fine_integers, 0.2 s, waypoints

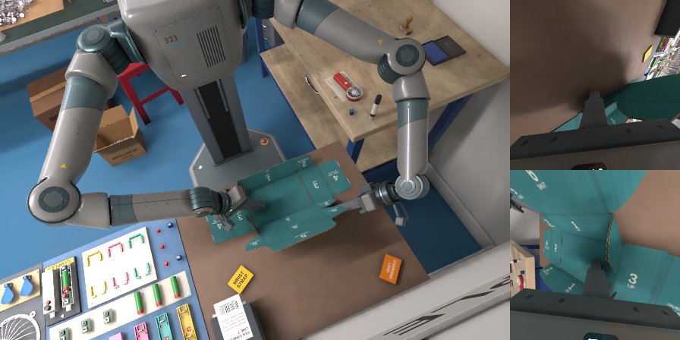R 501 6 17, 0 62 -78, 0 -78 -62, 0. L 617 213 22, -27 -71 -65, 26 -71 66, 0. Base. Camera 890 -40 999, -47 7 -88, 36 92 -12
50115,575,1723,-24693,5,-32,0,61661,21265,2215,23165,1835,-4562,0,0,0,0

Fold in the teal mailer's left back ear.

50169,672,1139,-24751,-19,-33,6,61722,21174,2116,23170,1905,-4571,34,-1,13,-3
